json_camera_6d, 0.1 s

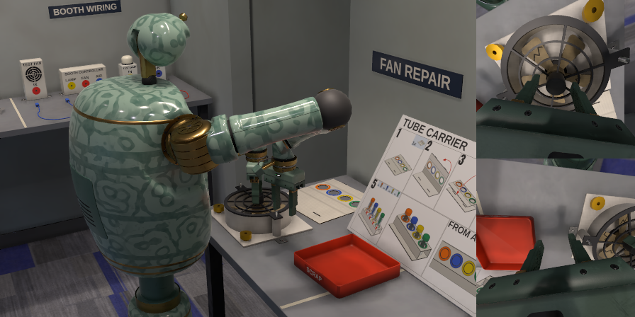R 129 138 1788, 3 93 36, -69 -24 68, 49. L 60 114 1998, 4 93 36, 16 -36 92, 61. Base. Camera 911, -4 -93 -36
{"right": {"position": [0.129, 0.138, 1.788], "rotation": [-0.724, 0.269, -0.635, -0.689, -0.237, 0.685], "gripper": 0.049}, "left": {"position": [0.060, 0.114, 1.998], "rotation": [-0.986, -0.022, 0.166, 0.162, -0.360, 0.919], "gripper": 0.061}, "base": [0.000, 0.000, 0.000]}

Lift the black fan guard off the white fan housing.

{"right": {"position": [0.130, 0.138, 1.788], "rotation": [-0.724, 0.269, -0.635, -0.689, -0.237, 0.685], "gripper": 0.049}, "left": {"position": [0.060, 0.115, 1.999], "rotation": [-0.986, -0.021, 0.166, 0.162, -0.361, 0.919], "gripper": 0.061}, "base": [0.000, 0.000, 0.000]}
